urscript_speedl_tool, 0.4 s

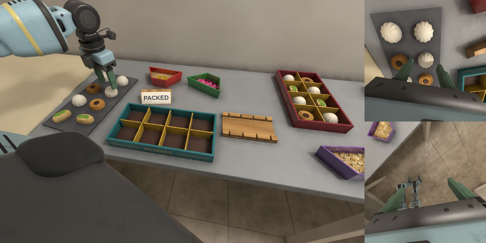R 436 131 -62, 0 100 1, 81 0 -58, 110. L -271 344 509, -1 100 1, 81 1 -58, 60. Base. Camera 405, 0 74 67, 100 0 0

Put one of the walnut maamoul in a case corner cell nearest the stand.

speedl(in_tool([0.000, 0.000, 0.000, 0.00, 0.00, 0.00]), a=5) # right
rq_move(0) # right
speedl(in_tool([-0.005, 0.008, 0.061, 0.00, 0.00, 0.00]), a=5) # left
rq_move(133) # left
set_base([0.000, 0.000, 0.000])
